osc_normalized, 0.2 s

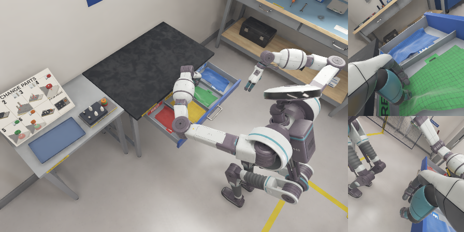R 426 -352 845, 1 0 -100, 0 100 0, 23, tips 21 37 153, 30 79 154, 6 80 154. L 789 -137 747, 0 5 -100, -1 100 5, 15, tips 22 -40 153, 30 -76 155, 6 -76 155. Base. Camera 185 928 2158, 31 -44 -84, -75 -66 7

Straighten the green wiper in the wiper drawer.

[0.000, 0.000, 0.000, 0.000, 0.000, 0.000, 0.62, 0.000, 0.000, 0.000, 0.000, 0.000, 0.000, 0.000, 0.000, 0.000, 0.000, -0.001, -0.008, 0.000, 0.000, 0.000, 0.74, 0.000, 0.000, 0.000, 0.000, 0.000, 0.000, 0.000, 0.000, 0.000, 0.000, 0.000, 0.000]
